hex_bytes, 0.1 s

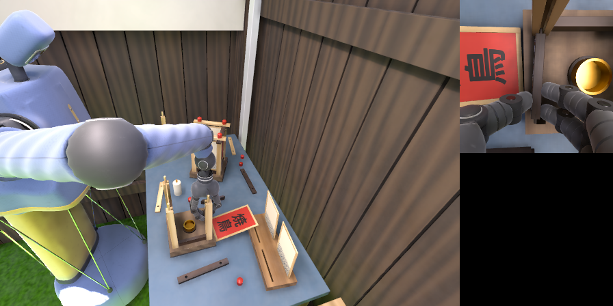R -67 784 620, 0 99 -13, -97 -3 -23, 7, tips 0 -15 176, 15 14 178, -15 14 178. Base. Camera 1626, 3 60 80, 100 -5 0

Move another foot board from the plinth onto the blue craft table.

800800800800800800FFF8008008008008008008007ED7F3800800800
